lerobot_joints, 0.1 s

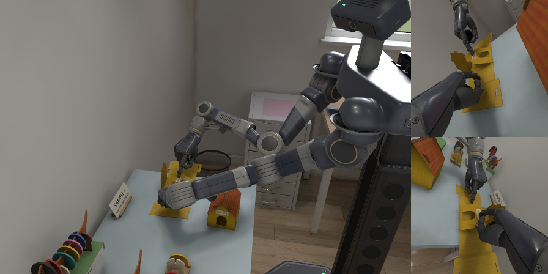R joints -36 52 67 73 -2 -95 -86, 567 -73 838, 6 12 -99, 44 89 14, 0, tips 32 78 95, 29 112 121, 5 40 64, -10 37 59, -22 37 55. L joints -29 51 74 71 -2 -94 -106, 572 140 801, 18 -9 -98, -36 92 -15, 0, tips 33 -78 95, 29 -110 121, 5 -40 64, -10 -38 59, -22 -37 54. Torso joints 554. Base. Camera 332 1019 1600, 13 -86 -48, -99 -17 3
{"right_j1.pos": -35.8, "right_j2.pos": 51.8, "right_j3.pos": 67.2, "right_j4.pos": 73.0, "right_j5.pos": -1.7, "right_j6.pos": -94.6, "right_j7.pos": -85.5, "right_grip.pos": 0, "right_thumb_x.pos": 32.4, "right_thumb_y.pos": 78.3, "right_thumb_z.pos": 94.8, "right_index_x.pos": 29.0, "right_index_y.pos": 111.6, "right_index_z.pos": 120.7, "right_middle_x.pos": 5.4, "right_middle_y.pos": 40.5, "right_middle_z.pos": 64.1, "right_ring_x.pos": -10.0, "right_ring_y.pos": 37.4, "right_ring_z.pos": 58.9, "right_little_x.pos": -22.2, "right_little_y.pos": 37.2, "right_little_z.pos": 54.6, "left_j1.pos": -29.3, "left_j2.pos": 50.6, "left_j3.pos": 74.1, "left_j4.pos": 70.7, "left_j5.pos": -1.6, "left_j6.pos": -93.8, "left_j7.pos": -105.5, "left_grip.pos": 0, "left_thumb_x.pos": 32.5, "left_thumb_y.pos": -78.3, "left_thumb_z.pos": 94.8, "left_index_x.pos": 29.3, "left_index_y.pos": -109.6, "left_index_z.pos": 121.3, "left_middle_x.pos": 5.4, "left_middle_y.pos": -40.3, "left_middle_z.pos": 63.7, "left_ring_x.pos": -9.9, "left_ring_y.pos": -37.6, "left_ring_z.pos": 58.7, "left_little_x.pos": -21.6, "left_little_y.pos": -37.4, "left_little_z.pos": 54.4, "t1.pos": 553.9, "forward.pos": 0.0, "left.pos": 0.0, "turn_left.pos": 0.0}

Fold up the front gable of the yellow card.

{"right_j1.pos": -35.2, "right_j2.pos": 50.7, "right_j3.pos": 67.7, "right_j4.pos": 69.9, "right_j5.pos": -0.8, "right_j6.pos": -90.2, "right_j7.pos": -85.6, "right_grip.pos": 0, "right_thumb_x.pos": 33.2, "right_thumb_y.pos": 77.6, "right_thumb_z.pos": 94.1, "right_index_x.pos": 28.9, "right_index_y.pos": 109.8, "right_index_z.pos": 121.6, "right_middle_x.pos": 5.4, "right_middle_y.pos": 40.1, "right_middle_z.pos": 64.8, "right_ring_x.pos": -10.2, "right_ring_y.pos": 37.4, "right_ring_z.pos": 58.7, "right_little_x.pos": -21.9, "right_little_y.pos": 37.2, "right_little_z.pos": 54.9, "left_j1.pos": -29.5, "left_j2.pos": 50.4, "left_j3.pos": 73.8, "left_j4.pos": 70.5, "left_j5.pos": -2.2, "left_j6.pos": -93.5, "left_j7.pos": -105.6, "left_grip.pos": 0, "left_thumb_x.pos": 32.8, "left_thumb_y.pos": -78.5, "left_thumb_z.pos": 95.1, "left_index_x.pos": 31.8, "left_index_y.pos": -105.9, "left_index_z.pos": 122.5, "left_middle_x.pos": 5.4, "left_middle_y.pos": -40.4, "left_middle_z.pos": 64.3, "left_ring_x.pos": -10.0, "left_ring_y.pos": -37.5, "left_ring_z.pos": 58.6, "left_little_x.pos": -21.5, "left_little_y.pos": -37.4, "left_little_z.pos": 55.0, "t1.pos": 553.7, "forward.pos": -0.1, "left.pos": -0.2, "turn_left.pos": 0.0}
